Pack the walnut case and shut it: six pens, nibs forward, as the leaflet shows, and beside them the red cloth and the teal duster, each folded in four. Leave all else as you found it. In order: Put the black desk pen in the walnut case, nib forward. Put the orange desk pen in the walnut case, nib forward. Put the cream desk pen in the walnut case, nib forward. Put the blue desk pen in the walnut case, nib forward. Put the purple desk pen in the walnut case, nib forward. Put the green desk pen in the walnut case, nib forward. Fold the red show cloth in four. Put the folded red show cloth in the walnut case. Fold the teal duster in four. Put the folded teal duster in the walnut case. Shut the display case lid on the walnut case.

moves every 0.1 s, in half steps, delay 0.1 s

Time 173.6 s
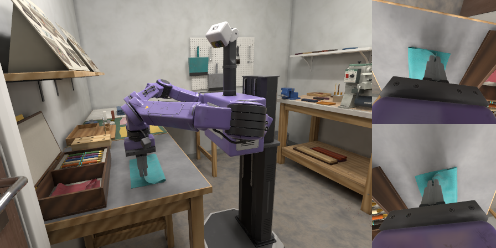C515 R444589457501600500596499528003e464528538 L457589405501600501404501472003e533535370

R482532501 L485532495
R486520499 L487518498
R485508498 L487508498e489510502
R480502496 L482502495
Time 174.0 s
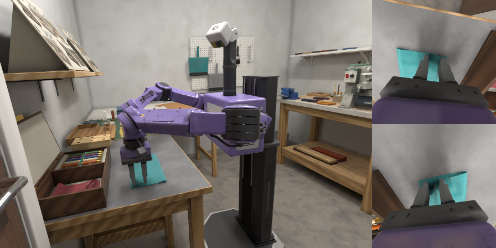C515 R441594457500600500596500527028e464530537 L455594404501600500404501472028e531536370

R469500493 L469500493
R461496490 L458494490500498500500
R459474491e504508478 L458470490500492500500
R468448494e508494485 L469444493500480500504
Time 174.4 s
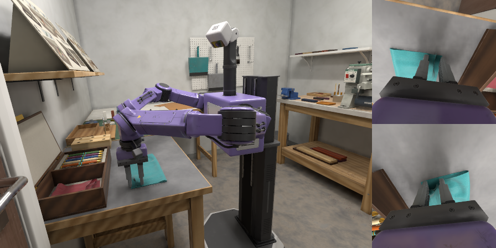C515 R437594456500600500596500527028e464531534 L450594403501600500404501472028e527536372

R498422510e508472509 L494438500499448501500
R527408527 L520446507499416501504
R552406545 L536464513500388500500
R563410551 L543474515500374500503e534462496
